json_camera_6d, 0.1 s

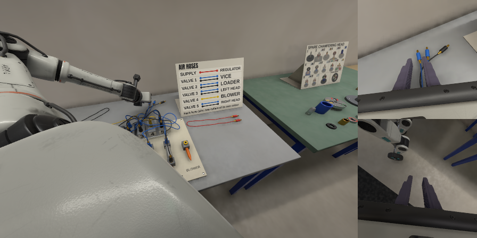R 468 411 35, -24 49 84, 71 -50 50, 27. L -206 -112 752, 2 0 100, 100 2 -2, 27. Base. Head 45 45. Camera 510, 0 -71 -71
{"right": {"position": [0.468, 0.411, 0.035], "rotation": [-0.667, -0.710, 0.228, 0.706, -0.504, 0.498], "gripper": 0.027}, "left": {"position": [-0.206, -0.112, 0.752], "rotation": [0.022, -1.000, -0.003, 0.999, 0.022, -0.023], "gripper": 0.027}, "base": [0.000, 0.000, 0.000], "head": [0.785, 0.787]}

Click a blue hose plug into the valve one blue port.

{"right": {"position": [0.468, 0.410, 0.035], "rotation": [-0.667, -0.709, 0.228, 0.706, -0.504, 0.498], "gripper": 0.027}, "left": {"position": [-0.204, -0.116, 0.778], "rotation": [-0.021, -1.000, -0.003, 1.000, -0.021, 0.021], "gripper": 0.027}, "base": [0.000, 0.000, 0.000], "head": [0.785, 0.787]}
